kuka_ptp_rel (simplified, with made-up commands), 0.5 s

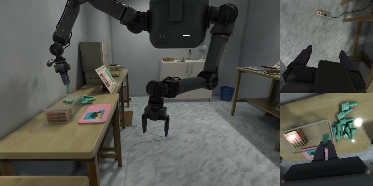R joints -45 134 -54 94 20 34 18, 232 -672 180, -4 15 -99, -96 -29 -1, 14. L joints 8 -6 -38 86 -1 -96 40, 391 -38 14, 0 0 -100, 0 -100 0, 94. Torso joints 440. Base. Camera 1043 107 408, -91 -30 -29, -31 95 -1

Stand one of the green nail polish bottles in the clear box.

R: PTP_REL {A1 -5.32, A2 -6.20, A3 8.30, A4 -4.27, A5 -5.08, A6 -1.84, A7 -1.94}
R: GRIP(13.1)
L: PTP_REL {A1 0.06, A2 -0.03, A3 0.03, A4 -0.08, A5 -0.01, A6 0.03, A7 -0.02}
